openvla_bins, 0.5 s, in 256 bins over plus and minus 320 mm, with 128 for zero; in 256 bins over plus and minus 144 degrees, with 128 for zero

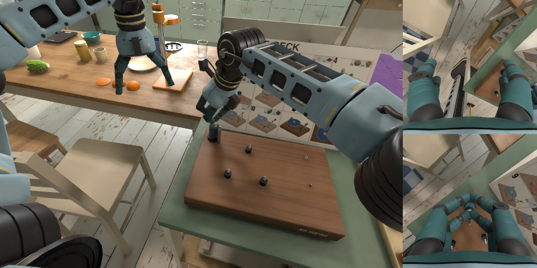R 26 -56 557, -21 46 86, 78 -44 43, 0, tips 19 -6 131, 19 7 131, -19 6 130, -19 -7 130. L -150 -137 520, -1 70 72, 95 -22 23, 112, tips 19 66 131, 19 -66 131, -19 -66 131, -19 66 131. Base. Camera 492, 0 -70 -72

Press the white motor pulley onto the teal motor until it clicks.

128 124 125 128 128 128 0 128 128 128 128 128 128 128 129 128 128 128 128 128 128 128 128 128 128 255 128 128 128 128 128 128 128 128 128 128 128 128 128 128 128
